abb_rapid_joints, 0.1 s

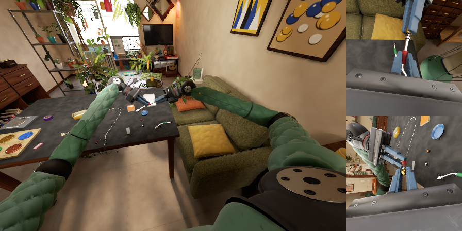R joints 48 61 -47 118 -84 41 -143, 752 -203 213, 42 80 -43, 28 -57 -78, 12. L joints 58 12 -45 83 -80 93 -55, 784 -141 191, -42 -69 -59, -87 49 6, 12. Torso joints 570. Camera 142 -39 600, 71 -32 -63, -41 -91 0
T_ROB_R: MoveAbsJ [48.2,61.1,-46.9,117.7,-84.4,41.2,-143.0], vmax, fine, tool0;
T_ROB_R: g_MoveTo 11.8;
T_ROB_L: MoveAbsJ [57.8,11.6,-45.0,83.1,-80.3,93.4,-55.2], vmax, fine, tool0;
T_ROB_L: g_MoveTo 12.0;
Set_torso [570.2];

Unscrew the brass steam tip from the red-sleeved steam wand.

T_ROB_R: MoveAbsJ [48.5,60.9,-47.1,117.7,-84.6,41.5,-142.7], vmax, fine, tool0;
T_ROB_R: g_MoveTo 0.0;
T_ROB_L: g_MoveTo 0.4;
